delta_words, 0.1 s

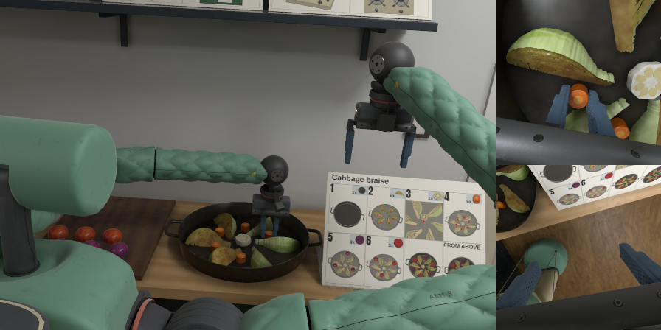R 299 325 915, 0 100 0, 100 0 -9, 110. L 100 681 1193, 0 100 0, -100 0 4, 25. Camera 705, 2 36 93, 100 -5 0

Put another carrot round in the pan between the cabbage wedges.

R right 1 near 1 tipaway 0 L right 1 down 3 tipaway 0 close 10
